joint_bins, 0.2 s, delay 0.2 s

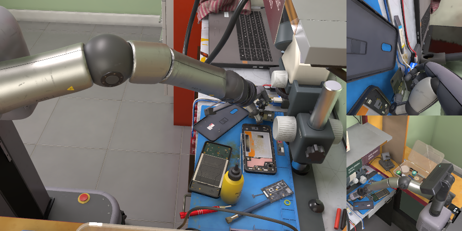R joints 106 -16 19 51 26 -8 -98, 673 124 29, 58 -15 -80, 24 97 -1, 20, tips 13 16 91, 14 61 92, 5 37 56, -8 35 50. Torso joints 663. Camera 487 -531 654, -6 71 -70, 100 9 0

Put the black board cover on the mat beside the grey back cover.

123 127 126 122 127 127 129 18 128 127 128 128 129 128 128 128 128 128 128 128 128
